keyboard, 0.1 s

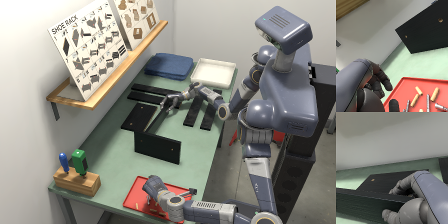R -9 1045 1341, -43 54 -73, -90 -22 36, 9, tips 17 38 123, 21 64 125, 5 61 125, -12 59 121, -28 59 110. L -57 1024 772, -26 88 40, 45 48 -75, 7, tips 18 -31 106, 18 -63 108, 6 -44 74, -10 -40 66, -21 -39 60. Base. Camera 1093, 0 62 79, 100 0 0

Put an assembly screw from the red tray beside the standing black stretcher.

R> x9 L> d2 f2 w1 k1 e3 l1
